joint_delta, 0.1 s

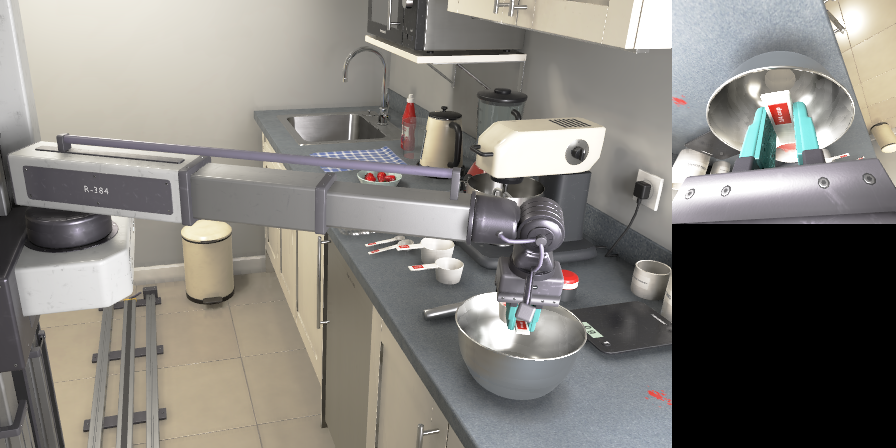R joints 28 202 202 10 -91 -96, 769 -352 1107, 6 17 -98, -92 38 1, 21. Torso joints 817. Base. Camera 223 -1155 1658, 25 89 -39, 96 -26 2

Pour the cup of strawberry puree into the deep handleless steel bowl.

R510506506499502504479 B500500500
